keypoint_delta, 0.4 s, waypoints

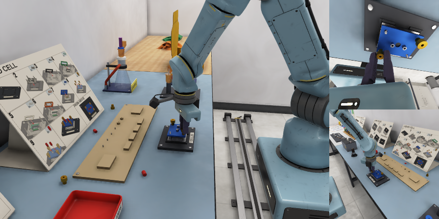R 62 399 778, -1 100 0, -31 -1 95, 15. Base. Camera 459, 0 40 92, 100 -1 0

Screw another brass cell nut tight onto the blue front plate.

R505501498477500512526500488 B500500500
